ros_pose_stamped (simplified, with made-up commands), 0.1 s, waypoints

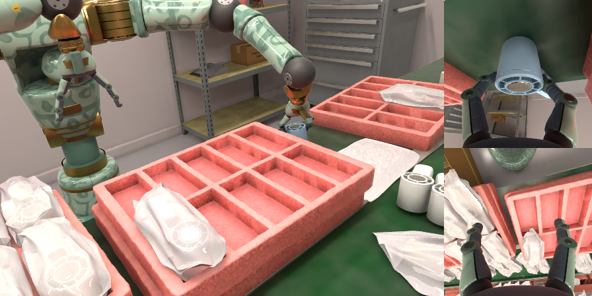R 356 34 227, 0 0 -100, 0 100 0, 83, tips 0 -49 96, 0 49 97. L 345 491 49, -29 20 -94, -32 -94 -10, 45, tips 0 30 96, 0 -27 96. Camera 937 1 401, -81 38 -45, 47 88 -9
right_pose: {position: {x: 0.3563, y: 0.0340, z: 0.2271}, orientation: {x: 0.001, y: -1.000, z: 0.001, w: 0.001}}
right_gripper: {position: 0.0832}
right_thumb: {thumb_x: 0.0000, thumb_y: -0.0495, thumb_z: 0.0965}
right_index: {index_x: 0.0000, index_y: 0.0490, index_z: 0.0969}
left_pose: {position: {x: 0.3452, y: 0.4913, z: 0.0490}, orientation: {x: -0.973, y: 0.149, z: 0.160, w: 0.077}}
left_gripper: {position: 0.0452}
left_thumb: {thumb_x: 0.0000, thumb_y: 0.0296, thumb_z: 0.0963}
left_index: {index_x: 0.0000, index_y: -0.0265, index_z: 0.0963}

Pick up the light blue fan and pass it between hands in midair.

right_pose: {position: {x: 0.3561, y: 0.0338, z: 0.2269}, orientation: {x: 0.001, y: -1.000, z: 0.001, w: 0.001}}
right_thumb: {thumb_x: 0.0000, thumb_y: -0.0475, thumb_z: 0.0965}
right_index: {index_x: 0.0000, index_y: 0.0460, index_z: 0.0969}
left_pose: {position: {x: 0.3451, y: 0.4913, z: 0.0492}, orientation: {x: -0.973, y: 0.149, z: 0.160, w: 0.077}}
left_gripper: {position: 0.0302}
left_thumb: {thumb_x: 0.0000, thumb_y: -0.0118, thumb_z: 0.0741}
left_index: {index_x: 0.0000, index_y: 0.0227, index_z: 0.0552}
